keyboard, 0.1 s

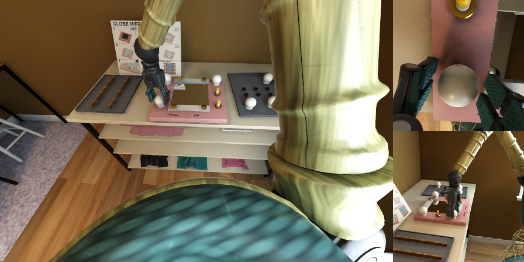R -184 452 553, -1 100 1, 96 1 -27, 66. Base. Head -19 52. Camera 521, 0 79 61, 100 0 0

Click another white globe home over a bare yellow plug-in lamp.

> d4 r18 s1
